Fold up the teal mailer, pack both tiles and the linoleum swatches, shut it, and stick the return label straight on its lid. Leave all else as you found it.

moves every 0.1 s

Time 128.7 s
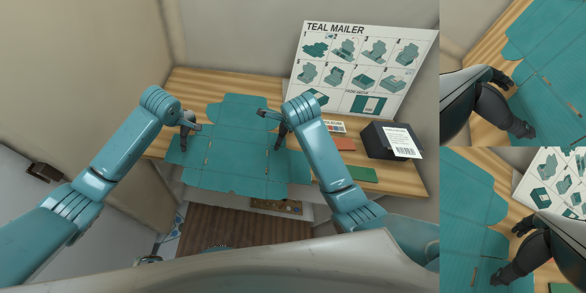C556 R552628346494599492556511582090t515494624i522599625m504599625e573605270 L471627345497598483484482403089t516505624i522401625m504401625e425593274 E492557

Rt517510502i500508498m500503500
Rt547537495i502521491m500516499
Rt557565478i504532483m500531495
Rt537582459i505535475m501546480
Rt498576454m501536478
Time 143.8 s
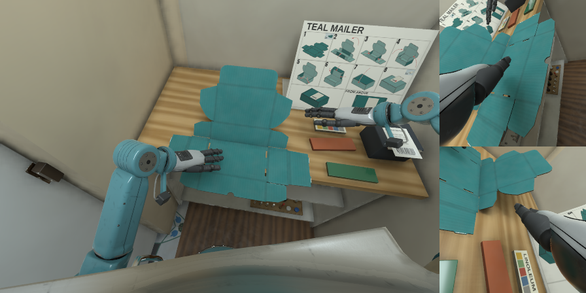C556 R590622345495600505428493570030t555604575i527643597m504653602e627561260 L479630311500600500421500438028t555396574i526360601m505346602e438611238 E492557

B496502493
B487506478
B477512461
B469517447
B465520440
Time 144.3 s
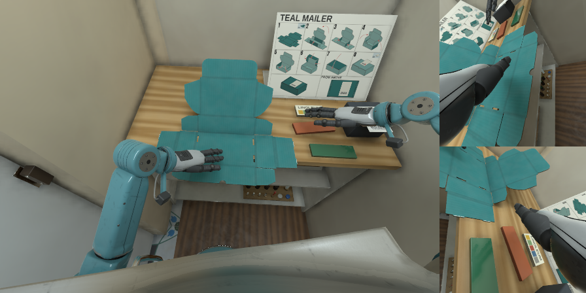C556 R589622345495600505428493569030t555604575i527643597m504653602e627561265 L479630311500600500421500438028t555396574i526360601m505346602e438611239 E492557

B465520441
B469517448
B478512462
B489506480
hold
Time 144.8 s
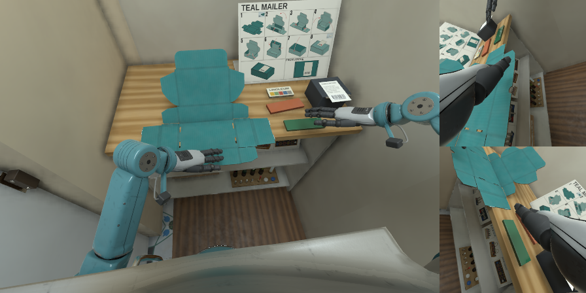C556 R590622345495600505428493570030t555604575i527643597m504653602e627561261 L479630312500600500421500438028t555396574i526360601m505346602e438611238 E492557

hold
hold
hold
hold
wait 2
Rt505498501i499498502
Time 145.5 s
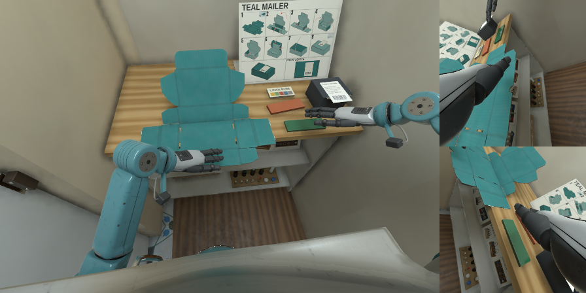C556 R590622345495600505428493570030t555604575i527643597m504653602e627561260 L479630311500600500421500438028t555396574i526360601m505346602e438611238 E492557

Rt520479513i498490511m500493507
Rt520450531i496479518m500481515
Rt496422545i496471522m500465520
Rt452410537i497478514m500465515
Rt446434521i498482509m500476508
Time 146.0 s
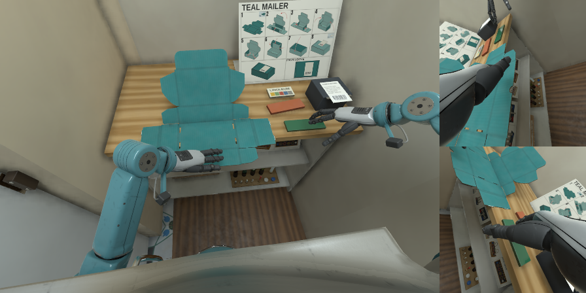C556 R590622345495600505428493569064t570544613i523619618m504626621e627561260 L479630311500600500421500438028t555396574i526360601m505346602e438611238 E492557

Rt457461503m500487502
Rt481482497
Rt491491497
hold
Rt498501501i500501500m500498501
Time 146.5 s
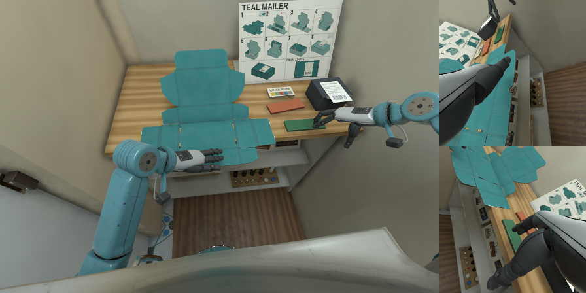C556 R590622345495600505428493570096t516488623i521603625m504607625e627561260 L479630311500600500421500438028t555396574i526360601m505346602e438611238 E492557

R487499502500498500500t499510501i500495500m500493500 L496501498e492500498
R467497506499494499500t500516501i500490500m500488500 L490503494501502499500e479500495
R452496508499492498500t500513501i500488500m500488500 L485505492501503498500e469499492
R447495509499492498500i500489499m500488500 L483505492501503497500e467498491
R448496509499491499500i500488500m500488500 L484504492502502497500e471497490
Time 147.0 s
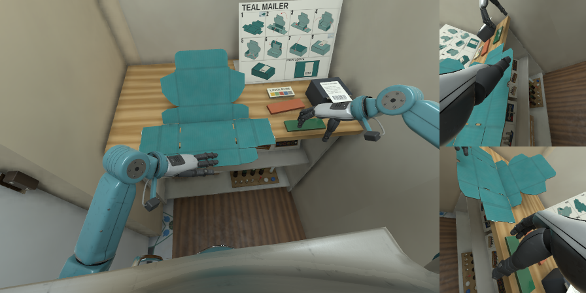C556 R573621348497600503422495562072t516504626i521589625m505592625e622568267 L474632309502600501419502441028t555396574i526360601m505346602e427610235 E492557

R449496509499491499500t500501498i500488500m500488500 L484505492502502498500e478497487
R448496509500491499500t500507499i500494500m500490500 L484505491501503498500e484497486
R448495509500491499500t500510500i500496500m500495500 L484505491501503497500
R448496509499491499500t500502500i500499500m499500500 L484505492501503497500
R448496509499492499500t500508499i500492499m500496499 L484505492501503498500
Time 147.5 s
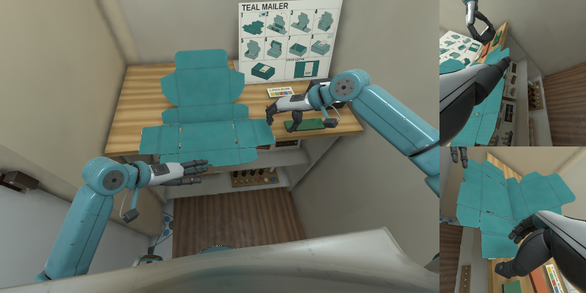C556 R545619352498600501413498548053t516511625i521578625m504580625e607578283 L466634304507600504417508445028t555396574i526360601m505346602e418609228 E492557

R448496509499492499500t500502500i500499500m500498500 L485505492501502498500
R449495509500492499500t500505500 L484505491502502498500
R449496508500493498500t500510499i500497500m500497500 L485506491502503498500
R448496507501495498500t500502500i500502500m499500500 L485507492501503498500
R448496506502496498500i500502500m500501500 L489510495501503498500
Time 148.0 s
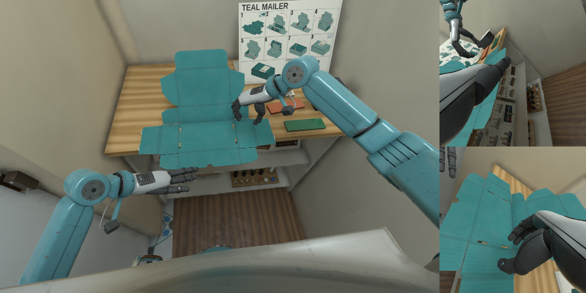C556 R518616357502600500407501537041t516520624i521574625m504576625e587580297 L458637300511599506415512450028t555396574i526360601m505346602e411607221 E492557

R448497506502497498500 L494514498501503499500
R454504505502498498500 L500515500500503500500
R464515505502498499500 L503515502500502500500
R478527504 L506514503500502500500
R490535503501500500500 L506514503
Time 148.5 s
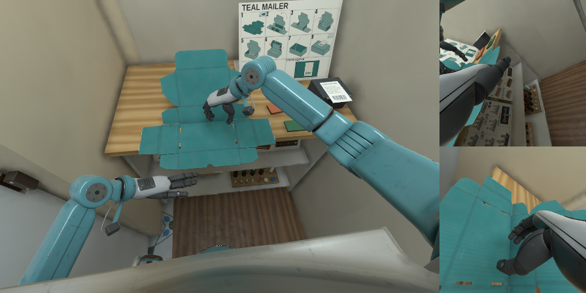C556 R497622359504600503406503533046t515517624i521578625m504578625e569581303 L458645300512599506412514454028t555396574i526360601m505346602e411606221 E492557

R498536501 L506514504500502500500e508504504
R501532500 L506514503
R503525500 L506514503500502500500
R504517500 L506514504
R505513499 L503509511500501500500
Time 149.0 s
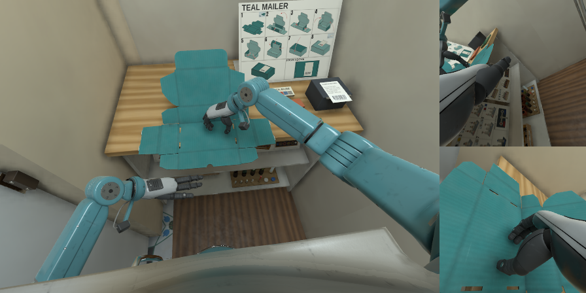C556 R497634360503600504406501533046t515517624i521576625m504578625e567585300 L461652302512599506411514456028t555396574i526360601m505346602e414608223 E492557

L500503522
R505513499i500502501 L498492526
Rt500499500 L498482520
L499474511500500501500
Rt499498500 L499470509499499502500
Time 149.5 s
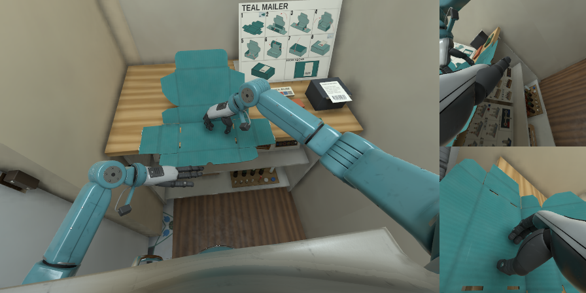C556 R497634361502600505406500533046t515517624i521577625m504578625e567585300 L460647311512599506410513458027t555396574i526360601m509349605e414608233 E492557

L499470511499499502500m496498498
Ri500503501 L498470515499499502500m495498497e500497520
Ri500503502 L498474520499499502500m494498497
L498478525498499502500
L497483529498499503500m493495494
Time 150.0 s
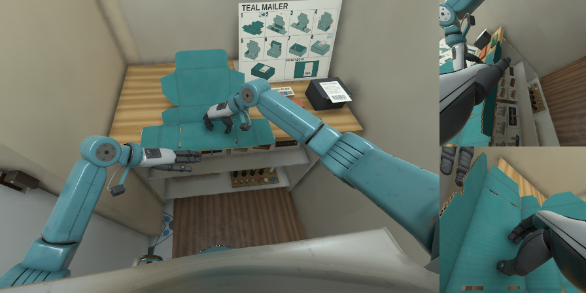C556 R497634361501600505406500533047t515515624i521577626m504578625e567585300 L459634318506600503410507458026t555396574i526360601m506351606e413605244 E492557

L497487531497499506500m494494493
Rt500501500i501504501 L497492532495498509500m494494493
L498498533495498511500m494494493
L499501517498498505500m493496495
Ri500504500 L500500491502498495500m493497496
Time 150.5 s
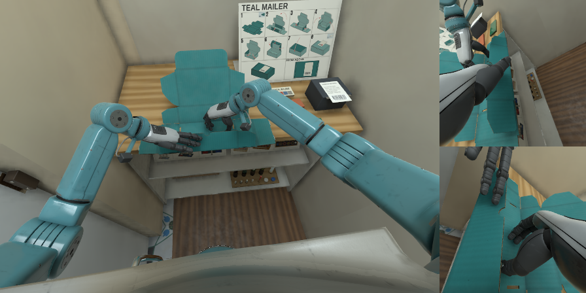C556 R497634360501600505406499533047t515516624i522577626m504578625e567585300 L458631330493600497410493458029t555396574i526359601m505345599e415600260 E492557

L499501469504497491500
L497503461504496491500e491516449
L496506458503495493500e492513445
Rt501500500i500504501 L495508456503494494500m499501501e492509443
L496506467502496496500m503503504e494504456
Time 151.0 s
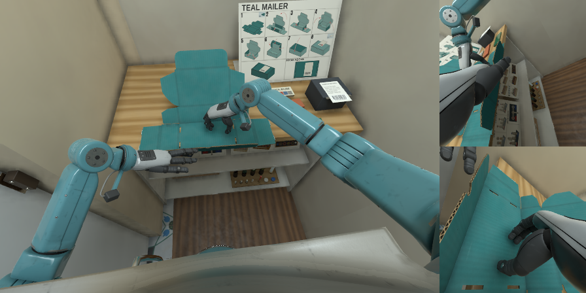C556 R497634360501600505406500533047t514516624i521577625m504578625e567585300 L457632311507600505413509452029t555396574i526359601m499344598e411606235 E492557

L497503485m505503504
Ri500504501
L500501501499500500500
L500501501
hold
hold
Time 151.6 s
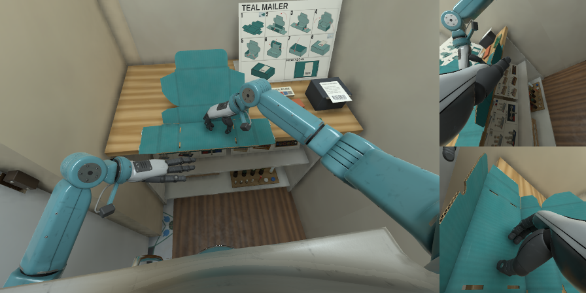C556 R497634360501600505406499533047t515516624i521577625m504578625e567585300 L456633307509599505414510451028t555396574i526359601m504346601e410606230 E492557

Rt501500501 L500501503
L500502503
hold
hold
hold
Lt505503502i500499499m500501501
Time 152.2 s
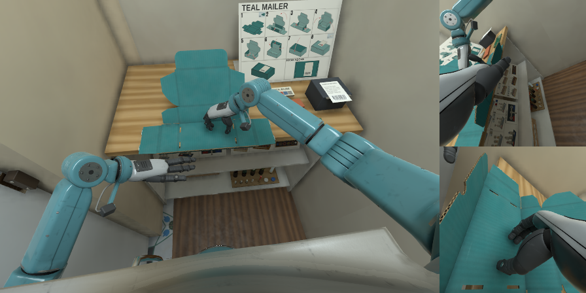C556 R497634360502600505406500533047t515516625i521577625m504578625e567585300 L456633307509599505414510451028t555396574i526359601m504346601e410606231 E492557

Lt520522514i499508508m500508508
Rt500499499i499505500 Lt520551532i497520516m500519516
Lt496578545i496530521m500535520
Lt452590537i496523514m500535515
Lt442570519i498516508m500524508
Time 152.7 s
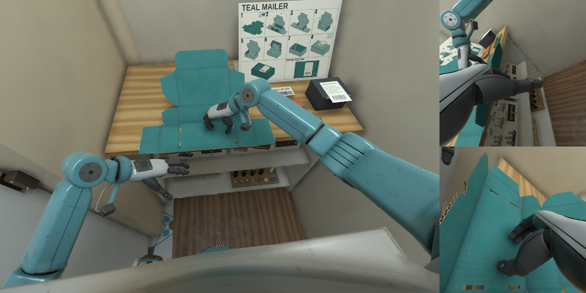C556 R497634360502600505406500533047t515516624i521578625m504578625e567585300 L456633307509599505414510451073t560471621i522386621m504380623e410606230 E492557

Rt501500500 Lt457538503m500513502
Ri500505501 Lt481517497
Lt493502499i500502501m500504500
Rt501500501i500505502 L499500502497496497500t497494500i500506501m500507500
L499498504493491494500t499487501i500512501m500512500
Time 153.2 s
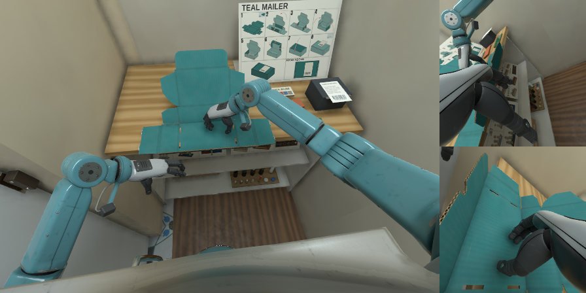C556 R497634360501600505406500533047t515516624i521578625m504578625e567585300 L456633307510599504415511449096t516509624i521396625m504395625e411607230 E492557

L499498504491487491500t499488500i500513500m500512500
Ri500505501 L499498505491486490500t500492500i500512500m500512500
L498498504490486490500i500513500m500512500
L498498504490486490500t500498498i500513500m500512500
L499498504490486490500t500492499i500511500m500512500
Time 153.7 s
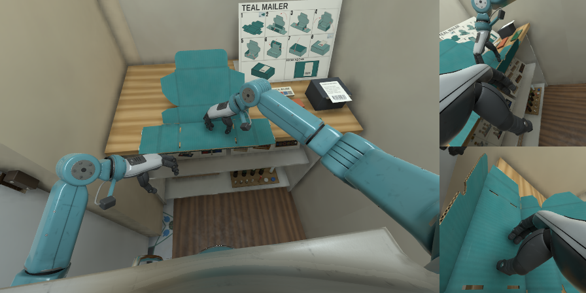C556 R497634360501600505406500533047t515516625i521577626m504578625e567585300 L456631308528596492432514428064t515496624i521418625m504415625e414608230 E492557

L499498504491487490500t500488500i500505500m500505500
L498498504491487490500t500489500i500503500m500505500
L498499504491486490500t500496500i500504500m500502500
Ri500506500 L498499504491486490500t501486498i500512498m500507499
Rt501500499 L498499505491486489500t500501500i500501500m499500500e514504495
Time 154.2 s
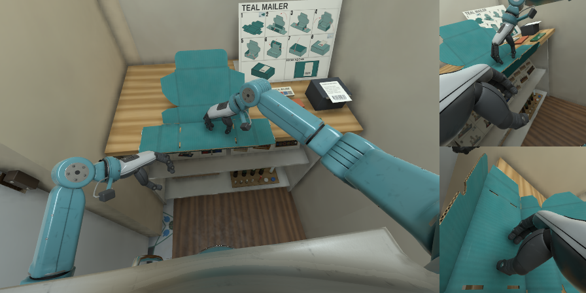C556 R497634360501600505406500533047t515516625i521577626m504578625e567585300 L456630310548587486455511412041t516482624i521428625m504424625e418609227 E492557

L498500505492486489500t500491499i500503500m500503500e514503494
L499500504493486489500t499504501i500493501m500498501e504501491
Rt500499500 L498500505494486488500e499500489
L498501505495486488500e501500488
Ri500505501 L498501505496486488500e500499486
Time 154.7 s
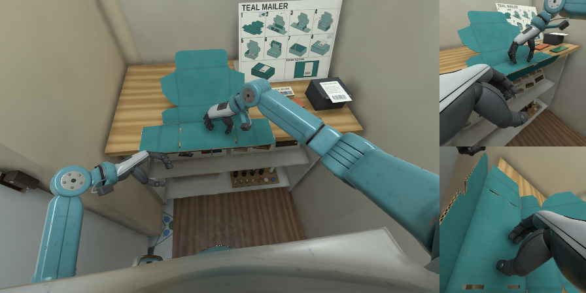C556 R497634360501600505406500533047t516516624i521578625m504578625e567585300 L456629312568573491481506402042t515481624i521424625m504424626e422610223 E492557

L498501506497485488500e504500486
Rt499500501 L498502506497485487500t500501500e505500486
L498503507498485487500e505499485
L498502507500485487500e503498485
L499503507501485487500e504499485
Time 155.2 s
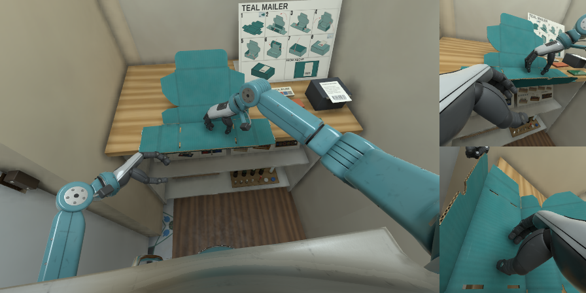C556 R497635360502600505406500533047t516516625i521578625m504578625e567585300 L456629315583555510509504400043t515482624i521424625m504424626e423610216 E492557

Rt499499500 L499504507501485487500e505499486
Ri500505501 L499503508501485487500e502498487
L499503507501485488500e501498488
L499503507501486488500e505499490
L497502513501490490500e503501501
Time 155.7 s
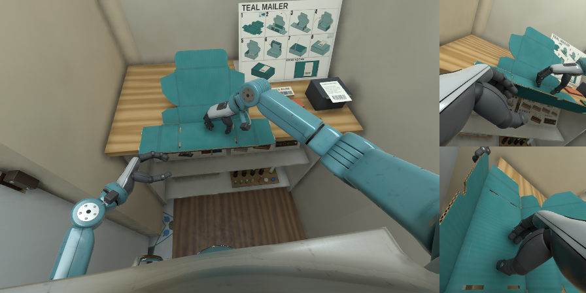C556 R497634360502600505406500533047t515516625i521578625m504578625e567585300 L455629319588535534535501406044t515482624i521424625m504424626e425609209 E492557

L494501523
L496499530500504499500
Rt499499500 L503495532500510500500
L513494528500514501500
L522495521500515501500
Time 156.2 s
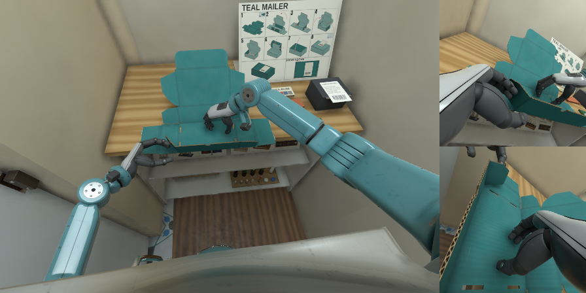C556 R497634360502600505406500533047t515516625i521577625m504578625e567585300 L456627332592531526527500404043t515482624i521425625m504424626e421610225 E492557

Rt498499500 L526499511500515500500i500498501
L527502502499512500500i500498501
L524505494499508500500
L520505488
L514506486500501500500
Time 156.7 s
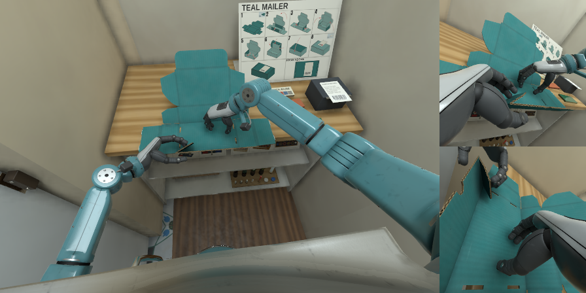C556 R497634360501600505406500533047t515516625i521577625m504578625e567585300 L469628331595531509510500400044t515482624i521423626m504423626e421610231 E492557

L510506487i500501499m500501499
Rt499499499 L506504491
hold
hold
Rt501500500 Lm500503500
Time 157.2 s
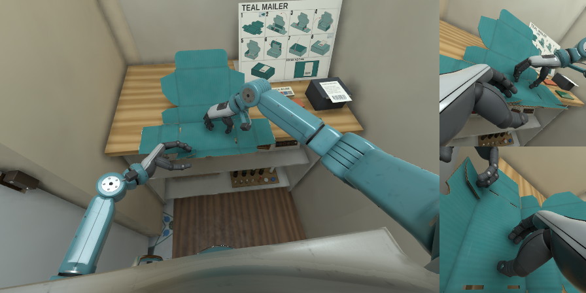C556 R497634360501600505406499533048t514515624i521578625m504578625e567585300 L472629327595531509510500400044t515482624i521424625m504422625e423610227 E492557

Rt501501501 Lm500504500
L500501503
L496502512
L492502521m499503499
L490501526
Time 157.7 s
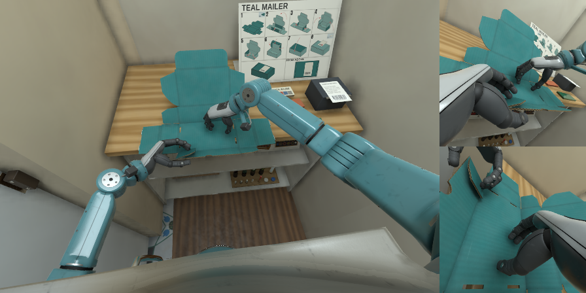C556 R497634360501600505406500533047t515516625i521578625m504578625e567585300 L470629331595531509509500400043t515482624i521424625m504425625e422610232 E492557

L490501526
L490502526
L487502523500500501500m500499501
L476501509499500503500m501498501
L467500497497499506500
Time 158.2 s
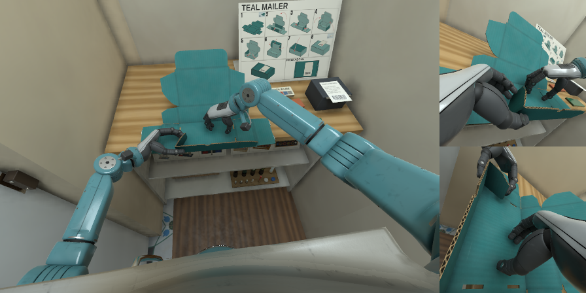C556 R497634360501600505406500533047t515516625i521578625m504578625e567585300 L463630341594532508509500400046t515485625i521424625m504425625e420608242 E492557

R503513499 L470499498496497508500t501496499
L480499505496496510500
L485499510496495510500t500499500
Rt501500499 L485499512497495510500
L482499516498493511500
